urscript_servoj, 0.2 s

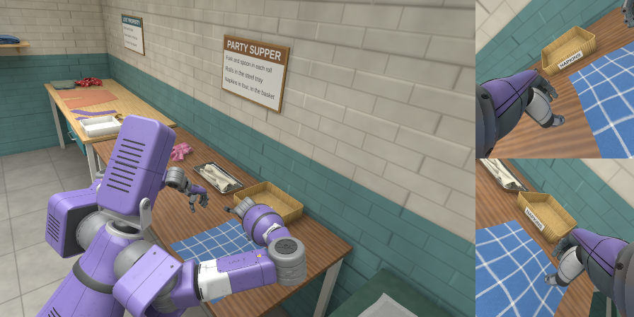R joints 140 48 -111 113 62 -61 69, 566 -144 122, 2 0 -100, 99 10 2, 43, tips 15 18 124, 21 76 126, 4 76 125, -13 76 122. L joints 106 50 -69 119 52 -82 58, 542 136 121, 2 -1 -100, -99 13 -3, 42, tips 15 -19 124, 21 -76 126, 4 -75 125, -13 -76 122. Torso joints 343. Base. Camera -230 -598 937, 72 51 -46, 60 -79 7
servoj([2.4492, 0.8347, -1.9350, 1.9709, 1.0892, -1.0622, 1.2065]) # right
rq_move(140) # right
set_thumb([0.015, 0.018, 0.124]) # right
set_index([0.021, 0.076, 0.126]) # right
set_middle([0.004, 0.076, 0.125]) # right
set_ring([-0.013, 0.076, 0.122]) # right
servoj([1.8507, 0.8683, -1.2026, 2.0765, 0.9113, -1.4272, 1.0132]) # left
rq_move(145) # left
set_thumb([0.015, -0.019, 0.124]) # left
set_index([0.021, -0.076, 0.126]) # left
set_middle([0.004, -0.075, 0.125]) # left
set_ring([-0.013, -0.076, 0.122]) # left
set_torso([0.343])
set_base([0.000, 0.000, 0.0000])

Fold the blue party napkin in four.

servoj([2.4350, 0.8407, -1.9301, 1.9278, 1.1297, -0.9874, 1.0691]) # right
rq_move(138) # right
set_thumb([0.015, 0.017, 0.124]) # right
set_ring([-0.013, 0.077, 0.122]) # right
servoj([1.8362, 0.8842, -1.1998, 2.1214, 0.9493, -1.3680, 0.9085]) # left
rq_move(138) # left
set_thumb([0.015, -0.017, 0.124]) # left
set_index([0.021, -0.077, 0.125]) # left
set_middle([0.004, -0.076, 0.125]) # left
set_ring([-0.013, -0.077, 0.122]) # left
set_base([0.000, 0.000, -0.0005])
